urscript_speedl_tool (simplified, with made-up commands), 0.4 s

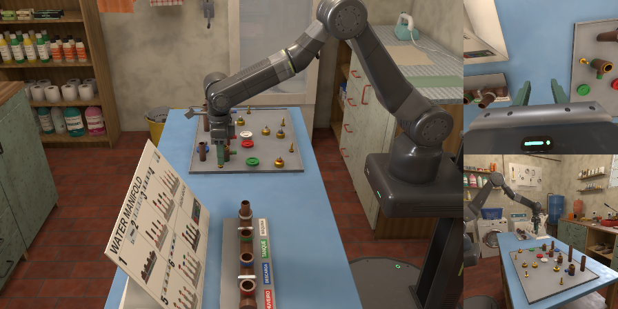R -50 652 1053, 0 100 0, 2 0 100, 42. Base. Camera 791, -1 52 85, 100 3 0

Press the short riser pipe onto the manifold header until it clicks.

speedl(in_tool([0.090, 0.216, 0.017, 0.01, -0.01, -0.02]), a=5)
rq_move(158)
set_base([0.000, 0.000, 0.000])
